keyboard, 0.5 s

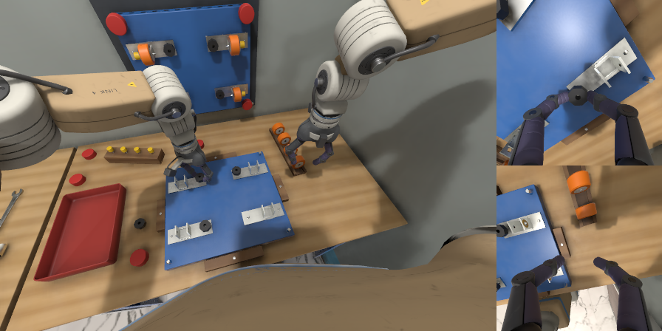R 162 407 306, 0 100 0, 100 0 -4, 45, tips 0 -31 146, 0 30 146. L -159 495 309, 0 100 0, -91 0 42, 22, tips 0 18 144, 0 -21 146. Base. Camera 554, 0 81 58, 100 0 0

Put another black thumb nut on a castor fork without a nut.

L> a3 f1 w1 k1 l1 x15 thumb 0 0 1
